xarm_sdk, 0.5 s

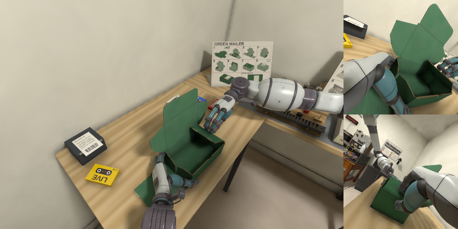R 616 -219 95, 2 63 -78, 3 78 63, 31, tips 22 33 153, 30 84 155, 6 84 155. L 626 -15 28, -5 -89 -46, -100 8 -4, 119, tips 19 23 145, 30 -143 144, 6 -138 149. Base. Camera 397 292 615, 51 -57 -64, -74 -67 0
right.set_servo_cartesian([615.6, -219.1, 94.9, 141.0, 0.0, 177.8])
right.set_gripper_position(220)
right.move_thumb(21.6, 32.6, 152.9)
right.move_index(29.9, 83.9, 155.1)
right.move_middle(6.0, 83.9, 154.6)
left.set_servo_cartesian([625.9, -14.5, 28.4, -175.3, -62.5, -98.6])
left.set_gripper_position(850)
left.move_thumb(18.8, 22.7, 144.7)
left.move_index(29.9, -142.8, 144.2)
left.move_middle(6.3, -138.0, 148.8)
base.move(0.0, 0.0, 0.0)

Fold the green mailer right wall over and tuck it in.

right.set_servo_cartesian([621.6, -208.3, 74.2, 149.9, -0.1, 177.5])
right.set_gripper_position(216)
right.move_thumb(21.7, 32.5, 152.9)
right.move_index(29.8, 83.4, 154.3)
right.move_middle(6.0, 82.9, 154.6)
left.set_servo_cartesian([625.9, -14.7, 28.2, -175.4, -62.5, -98.5])
left.move_thumb(19.7, 21.3, 145.1)
left.move_index(29.7, -139.9, 145.8)
left.move_middle(6.3, -137.0, 149.8)
base.move(0.0, -0.1, 0.0)
